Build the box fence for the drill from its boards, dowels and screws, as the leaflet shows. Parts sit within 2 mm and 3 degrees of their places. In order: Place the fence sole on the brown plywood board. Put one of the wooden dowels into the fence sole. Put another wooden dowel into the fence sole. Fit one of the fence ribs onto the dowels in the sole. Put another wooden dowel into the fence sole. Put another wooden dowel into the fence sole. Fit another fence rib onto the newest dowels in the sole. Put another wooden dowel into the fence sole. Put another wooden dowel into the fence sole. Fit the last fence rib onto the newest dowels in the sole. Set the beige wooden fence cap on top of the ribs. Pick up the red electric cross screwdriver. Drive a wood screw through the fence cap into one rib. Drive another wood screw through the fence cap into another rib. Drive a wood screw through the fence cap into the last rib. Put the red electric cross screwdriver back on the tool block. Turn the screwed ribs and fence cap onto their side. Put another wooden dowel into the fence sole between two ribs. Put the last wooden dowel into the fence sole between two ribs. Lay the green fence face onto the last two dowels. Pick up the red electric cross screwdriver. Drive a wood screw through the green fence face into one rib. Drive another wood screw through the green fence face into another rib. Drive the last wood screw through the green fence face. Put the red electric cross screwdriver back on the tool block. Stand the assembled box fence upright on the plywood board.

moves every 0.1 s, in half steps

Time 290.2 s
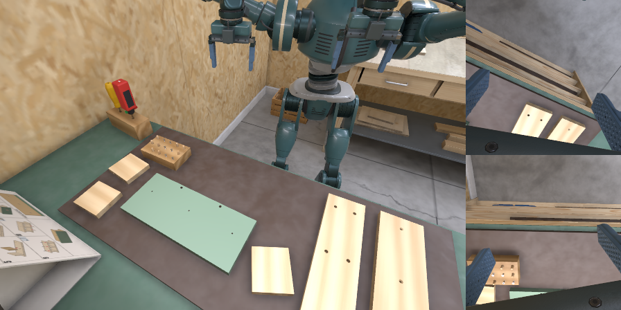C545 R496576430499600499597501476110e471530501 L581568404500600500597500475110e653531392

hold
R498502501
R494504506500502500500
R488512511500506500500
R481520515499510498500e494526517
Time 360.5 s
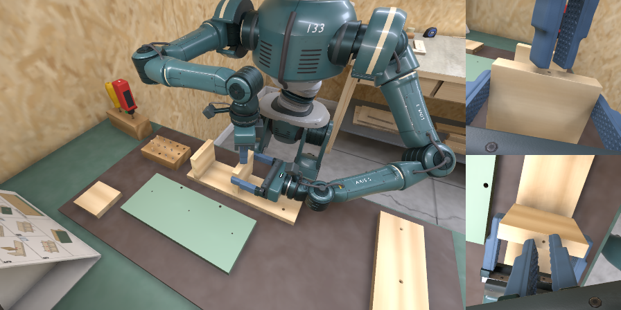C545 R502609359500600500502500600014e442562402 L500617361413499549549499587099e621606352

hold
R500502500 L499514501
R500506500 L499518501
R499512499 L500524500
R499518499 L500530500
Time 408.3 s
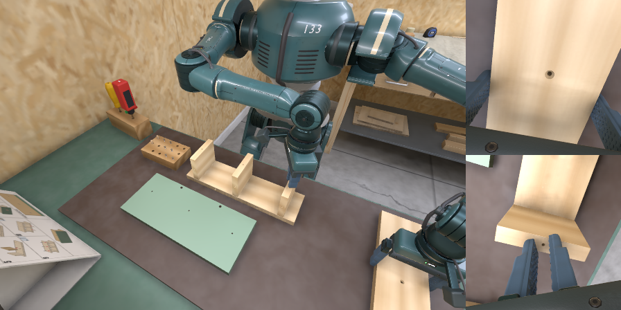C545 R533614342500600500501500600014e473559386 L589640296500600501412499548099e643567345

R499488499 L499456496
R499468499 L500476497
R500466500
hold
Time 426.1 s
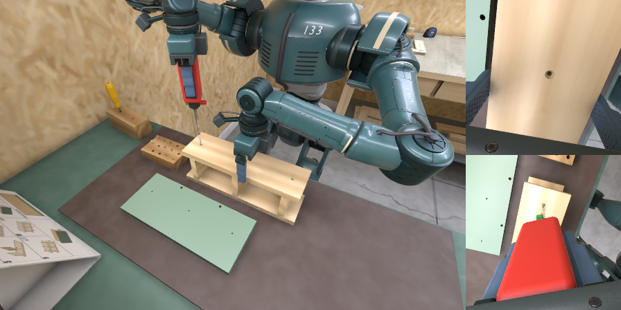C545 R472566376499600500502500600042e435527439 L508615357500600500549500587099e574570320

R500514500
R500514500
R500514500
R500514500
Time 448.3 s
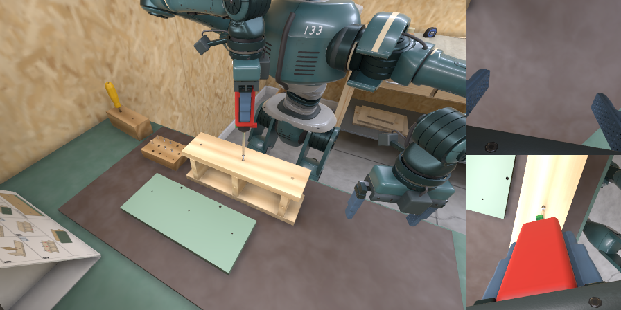C545 R503572359500600499501501600042e453525415 L570606312499600500599501485109e642558336

R498522499
R498524499
R498526499
hold
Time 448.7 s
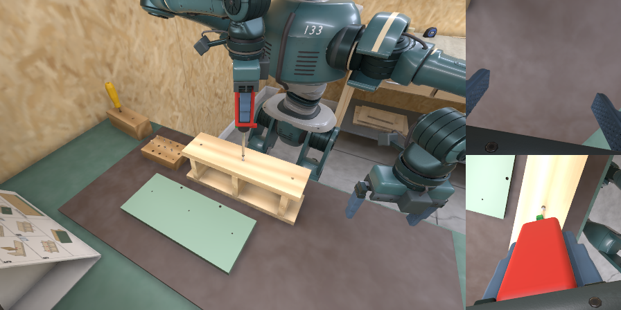C545 R503572359500600499501501600042e453525415 L570606312499600500599501485109e642558336

hold
R498526499
hold
hold
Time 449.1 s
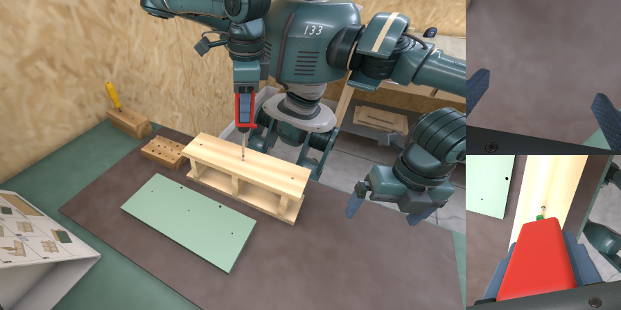C545 R503572359500600499501501600042e453525415 L570606312499600500599501485109e642558336

hold
R498524499
R498524499
R498524499
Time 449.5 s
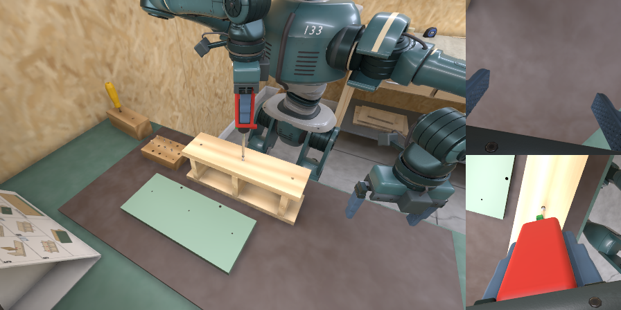C545 R503573359500600499501501600042e453525415 L570606312499600500599501485109e642558336

hold
R498524499
hold
hold
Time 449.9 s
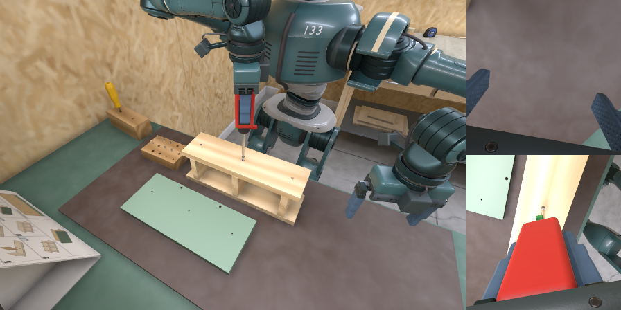C545 R503573359500600499501501600042e453525415 L570606312499600500599501485109e642558336

R498524499
hold
hold
hold
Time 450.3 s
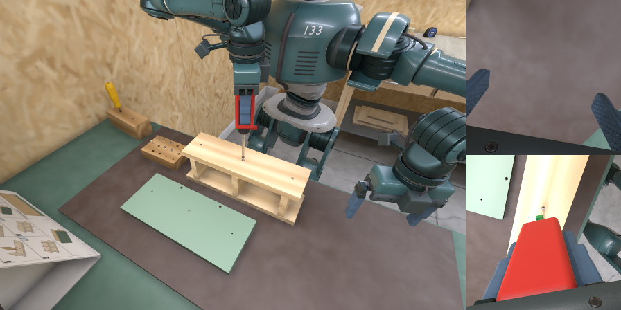C545 R503574359500600499501501600042e453525415 L570606312499600500599501485109e642558336

R498522499
R498522499
hold
hold
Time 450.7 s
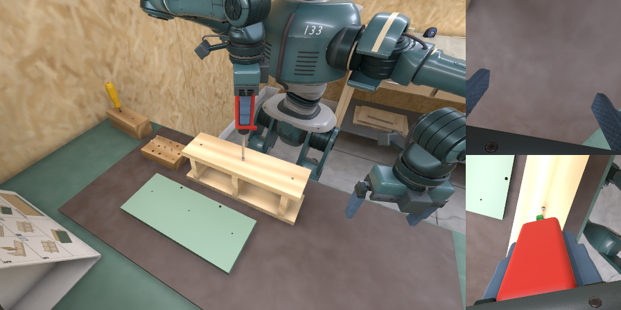C545 R503574359500600499500501600042e453526414 L570606312499600500599501485109e642558336

hold
hold
hold
hold
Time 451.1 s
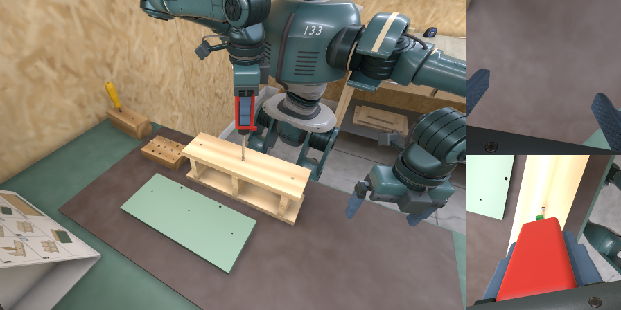C545 R503574359500600500500500600042e453526414 L570606312499600500599501485109e642558336

hold
hold
R498518499
R498520499
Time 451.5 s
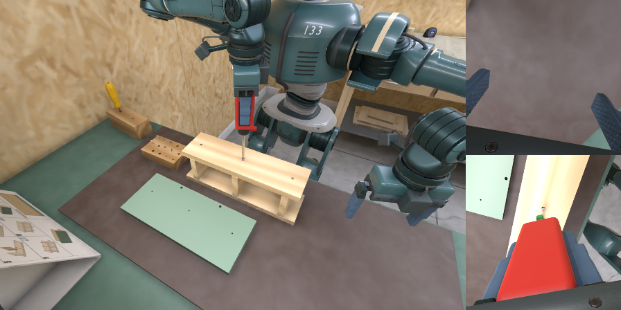C545 R503574359500600500500500600042e453526414 L570606312499600500599501485109e642558336

hold
hold
R498520499
hold
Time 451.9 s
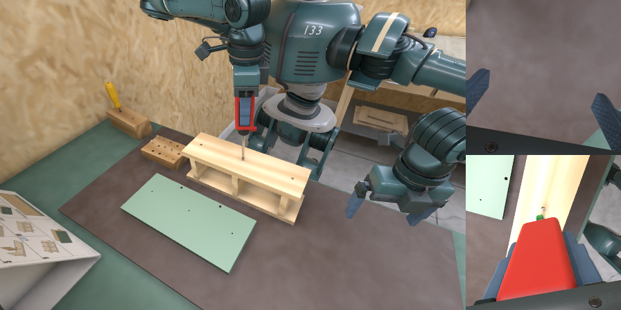C545 R503575359500600500500500600042e453526414 L570606312499600500599501485109e642558336

R498520499
hold
R498522499
hold
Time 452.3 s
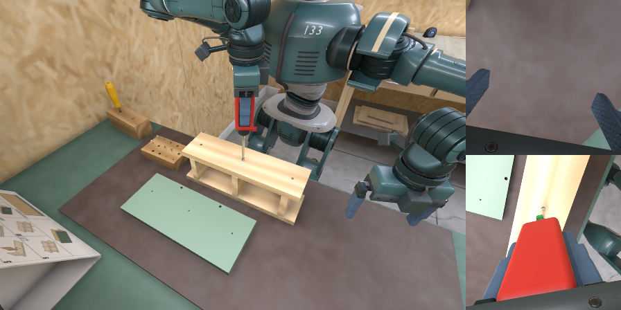C545 R503575359500600500500500600042e453526414 L570606312499600500599501485109e642558336

hold
R498522499
hold
R498522499
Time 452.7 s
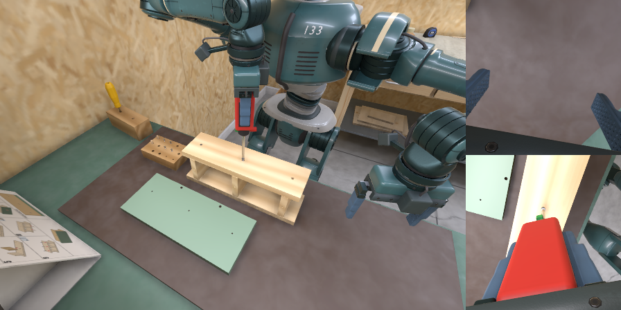C545 R503575359500600500500500600042e453526414 L570606312499600500599501485109e642558336

hold
R498522499
hold
R498524499
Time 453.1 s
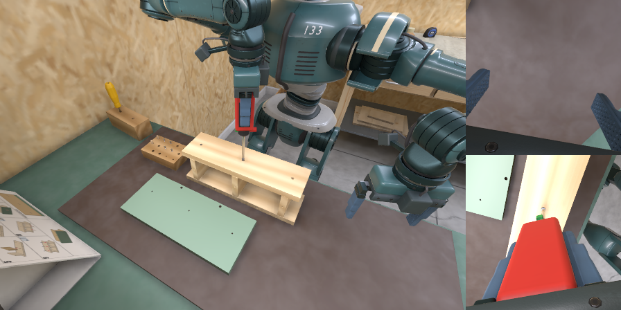C545 R503575359500600499500501600042e453526414 L570606312499600500599501485109e642558336

hold
hold
hold
R498524499
